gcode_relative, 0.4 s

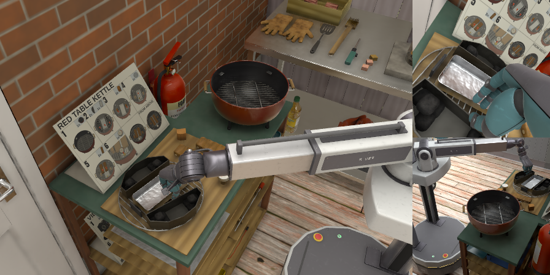R 715 357 981, -7 4 -100, 89 -44 -8, 14, tips 15 33 122, 24 62 122, 6 62 123, -9 31 78, -18 32 70. Base. Camera 315 977 1981, 29 -64 -71, -91 -42 1

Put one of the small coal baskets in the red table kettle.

G91 G1 X-0.6 Y1.8 Z-28.9 A0.3 B0.4 C-0.3 S13.9
